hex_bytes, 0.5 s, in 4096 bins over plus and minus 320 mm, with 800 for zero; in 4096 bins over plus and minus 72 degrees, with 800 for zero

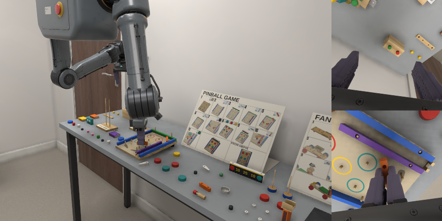R -96 481 1119, 5 100 5, -9 6 -99, 9. L -225 284 1528, 11 97 20, -94 3 33, 94. Base. Camera 536, 1 28 96, 100 -3 0

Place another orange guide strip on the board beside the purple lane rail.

7F37F6811800800800FF3800800800800800800000800800800
